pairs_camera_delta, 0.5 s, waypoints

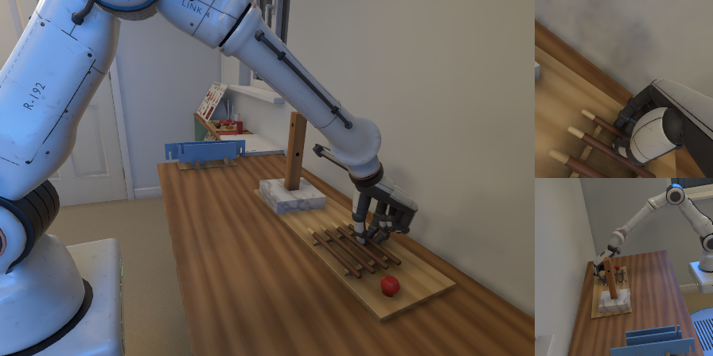R 249 145 669, -7 92 38, 90 -11 43, 16, tips 21 48 177, 33 85 178, 9 85 178, -14 57 94, -30 55 85. Base. Camera 404, 6 -92 -38

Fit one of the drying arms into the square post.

position x=-1 y=+2 z=+0 grip=-16 thumb thumb_x=+0 thumb_y=+7 thumb_z=+0 index index_x=+0 index_y=-7 index_z=+0 middle middle_x=+0 middle_y=-5 middle_z=+0 ring ring_x=+0 ring_y=+0 ring_z=+0 little little_x=+1 little_y=+0 little_z=-1 | base forward=+0 left=+0 turn_left=+0.0
